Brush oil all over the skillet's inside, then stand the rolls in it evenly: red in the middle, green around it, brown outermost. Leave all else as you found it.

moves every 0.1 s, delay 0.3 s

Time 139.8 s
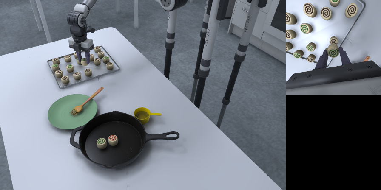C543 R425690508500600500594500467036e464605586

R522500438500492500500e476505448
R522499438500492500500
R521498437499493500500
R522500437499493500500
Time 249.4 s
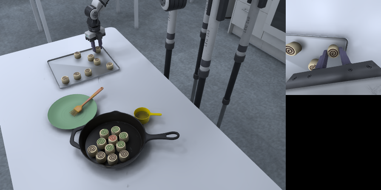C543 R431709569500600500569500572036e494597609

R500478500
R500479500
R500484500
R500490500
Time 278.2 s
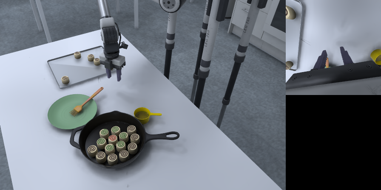C543 R464694485500600499590499456044e453590564

R487506562
R491515553
R494518538
R498514518
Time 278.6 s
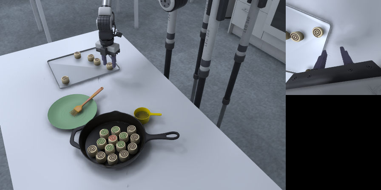C543 R456694512500600499590499456044e470589589

R500508504
R500503499
hold
hold
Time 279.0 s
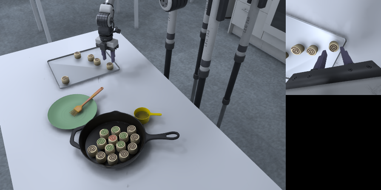C543 R453699528500600499590499456044e480589598

hold
R500510498
R501520497
R501523498
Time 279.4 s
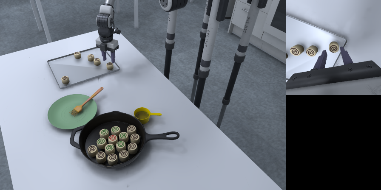C543 R453700527500600500590500456044e480590598

R500517500
R500509500
hold
hold
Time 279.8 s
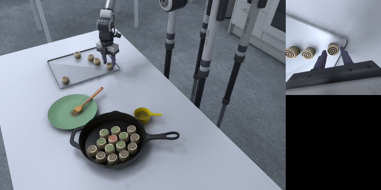C543 R454706526500600500590499456044e477595597

hold
R500500501500500501492
hold
hold
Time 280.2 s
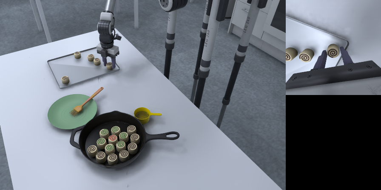C543 R454709526500600500590500456044e476597597

hold
hold
hold
hold
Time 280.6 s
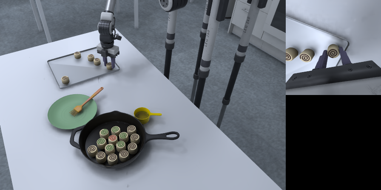C543 R454709527499600500590500456037e476597597

hold
hold
hold
R500499500
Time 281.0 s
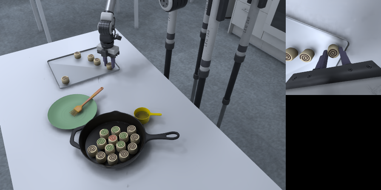C543 R454709527499600500590500456036e476597597

R500497500
R500493500
R500486500
R500472497
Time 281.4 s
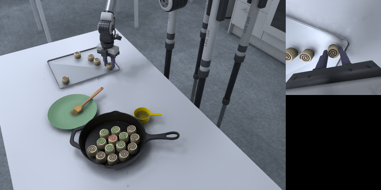C543 R454709527499600500590500456036e476597597

R501453492500499500500e514480505
R504453476500497499500e503488499
R508472455500493499500e477501481
R511492437500491500500e454509460
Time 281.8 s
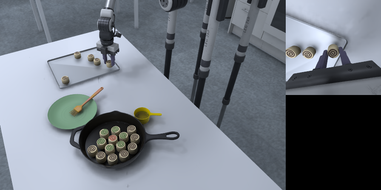C543 R454703526499600500590500456036e478592597

R514500431500490500500e448513449
R515500432500491500500e451513442
R516499433500491500500e457513440
R517499433500491500500
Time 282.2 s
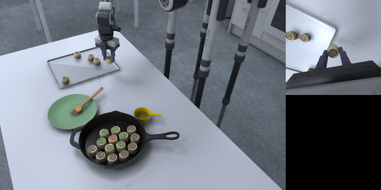C543 R456690511500600500593500463036e471590590

R517500432500490500500
R517499432499490500500
R517499433499490500500
R517499433499491500500
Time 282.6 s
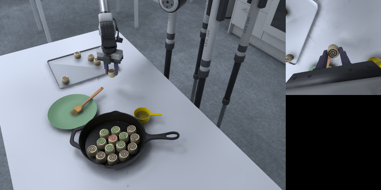C543 R463690483500600500597500476036e453595566

R516499433500491500500
R517499433500490500500
R517499433500490500500
R516504438499491500500
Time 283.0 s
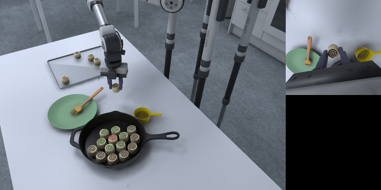C543 R470690456500600500599500489036e444600538

R513515448499493500500
R508519465499495500500
R503516483
R500508496
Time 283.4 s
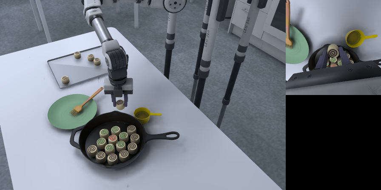C543 R476690429500600501600500503036e445604510

hold
hold
hold
R500510501
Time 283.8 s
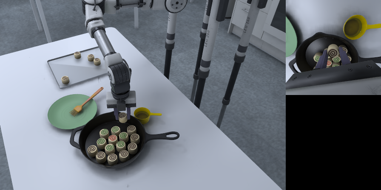C543 R479696420500600500600500507036e448609501

R500519501
R501526501
R500526500
R500521500
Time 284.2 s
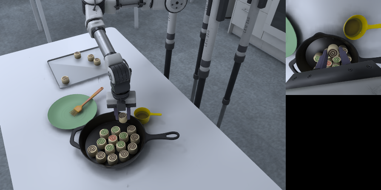C543 R479697420500600500600500507036e447610501

R500514500
hold
R500502500
hold
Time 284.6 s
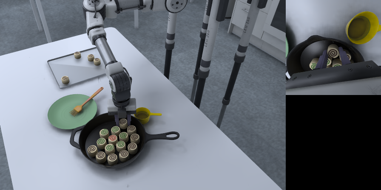C543 R479708421500600500600500507036e448615499

hold
hold
R499500500500500500508
hold
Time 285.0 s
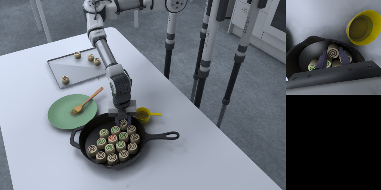C543 R479709421500600500600500507036e448616499

hold
hold
hold
hold
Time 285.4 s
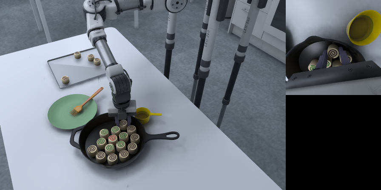C543 R479709421500600500600500507036e448616499

hold
hold
hold
hold
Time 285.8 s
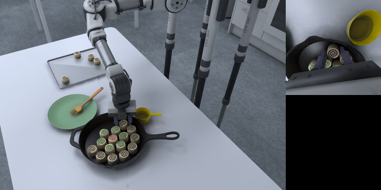C543 R479709421500600500600500507044e448616499

hold
R500498500
R500491500
R500472501
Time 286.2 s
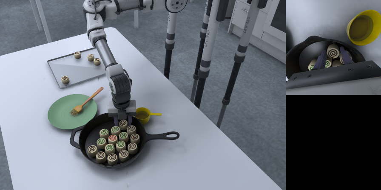C543 R479709421500600500600500507044e448616499

R495459505
R482463518
R467478532
R457491541
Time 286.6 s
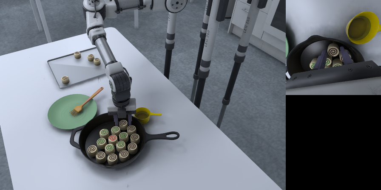C543 R479704421500600500600500507044e448613500

R454497543
R454500544
R454500544
R454501545
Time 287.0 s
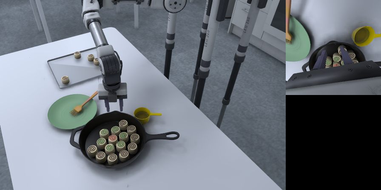C543 R467694431500600500600500507044e444606515

R454500545
R454500545
R453500544
R454501544
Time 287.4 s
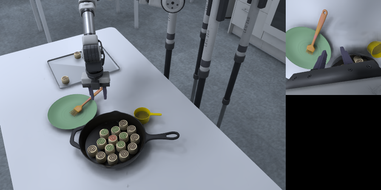C543 R449694449500600500600500507044e444604535

R454500544
R454500544
R454500544
R454500544
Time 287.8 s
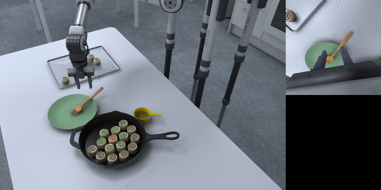C543 R430694467500600500600500507044e446603551

R456503542
R461511536
R471518528
R485517515
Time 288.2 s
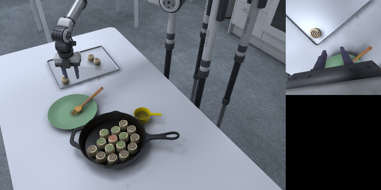C543 R411694485500600500600500507044e450604561

R495510505
R500504499
hold
hold
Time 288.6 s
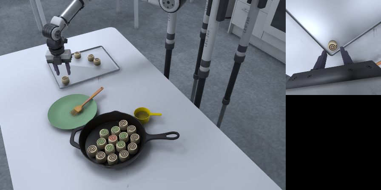C543 R399699497500600500600500507044e450609565

hold
R500510499
R499519499499500500500
R500522500
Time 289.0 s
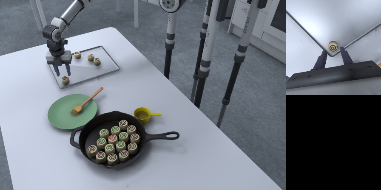C543 R399700497500600500600500507044e450609564

R500517501
R500509500
hold
hold
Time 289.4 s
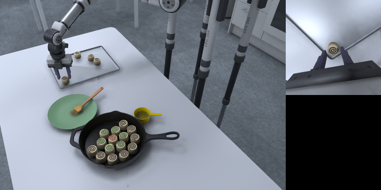C543 R399706496500600500600500507044e450613564

hold
R500500500500500500492
hold
hold
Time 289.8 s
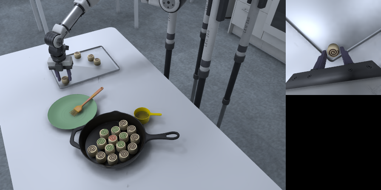C543 R399708496500600500600500507044e450614563

hold
hold
hold
hold
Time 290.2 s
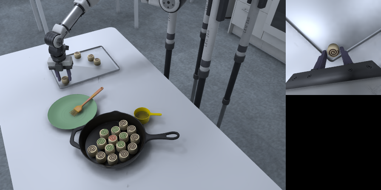C543 R399708496500600500600500507038e450614563

hold
hold
hold
hold
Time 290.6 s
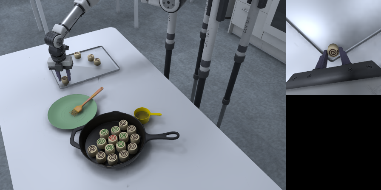C543 R399708496500600500600500507036e450614563

hold
R500499500
R500498500
R500493500
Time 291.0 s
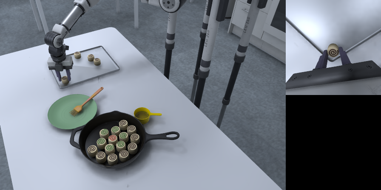C543 R399708496500600500600500507036e450614563

R500486500
R502472498
R506456493500499500500
R517456482500496500500
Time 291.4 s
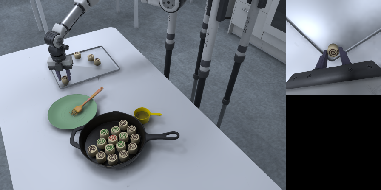C543 R399707496500600500600500507036e450613563

R530471468500493500500
R540489458501491500500e495493486
R542497453501491500500
R543500453500491499500
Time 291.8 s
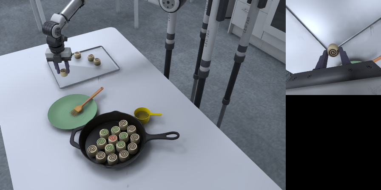C543 R402693493500600499600501509036e451605565

R544500453500491499500
R544500453500490500500
R543499453500490500500
R543499453500491500500
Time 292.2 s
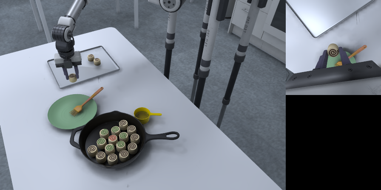C543 R418690476500600500598500522036e448603557

R543499453500491500500
R543500453500490500500
R543500453499490499500
R544499453499491499500
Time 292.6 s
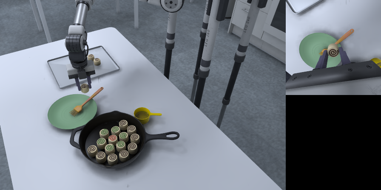C543 R436690457500600500594500534036e445602542

R543499453500491500500
R540505457500491500500
R533515465500493500500
R522520477500495500500
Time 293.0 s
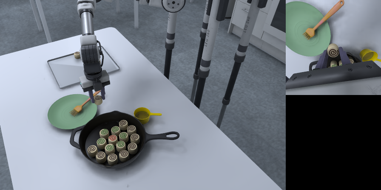C543 R453690438500600500588500547036e444604524

R510515489
R502508497
hold
hold
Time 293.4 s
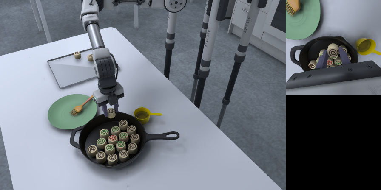C543 R467694423500600501583500556036e446607507

hold
R500509500
R500519500
R500527500
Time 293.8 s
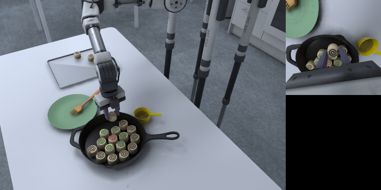C543 R468696423500600500583500556036e446609506

R500526500
R500520500499500500500
R500514500
hold
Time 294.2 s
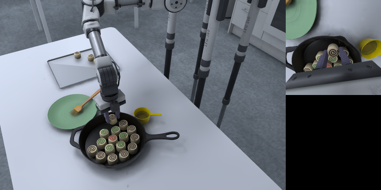C543 R468703422500600500583500556036e446612505

hold
hold
hold
R500501501500500500507
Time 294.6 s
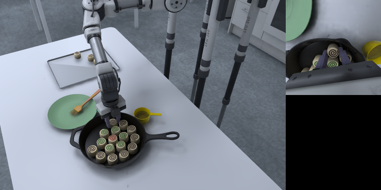C543 R468709422500600499583500556036e446616504

hold
hold
hold
hold
